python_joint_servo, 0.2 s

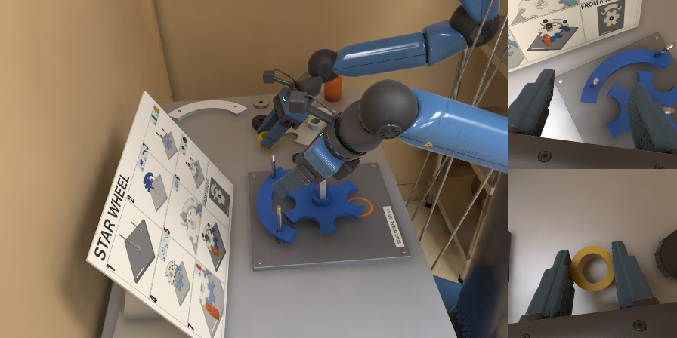R joints 5 -20 101 10 -43 164, 442 -221 885, 63 6 -77, 10 -99 0, 38. L joints 0 -20 134 22 -81 148, 410 133 1067, 52 -37 -77, -58 -82 0, 71. Torso joints 832. Base. Camera 473 755 1611, 0 -76 -65, -100 5 -7
right.servo_j([0.089, -0.343, 1.761, 0.177, -0.744, 2.858])
right.gripper.move(0.038)
left.servo_j([0.001, -0.356, 2.345, 0.387, -1.405, 2.576])
left.gripper.move(0.071)
torso.move(0.832)
base.move(0.000, 0.000, 0.000)

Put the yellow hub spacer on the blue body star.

right.servo_j([0.022, -0.376, 1.882, 0.164, -0.858, 2.858])
right.gripper.move(0.000)
left.servo_j([0.002, -0.357, 2.346, 0.387, -1.405, 2.576])
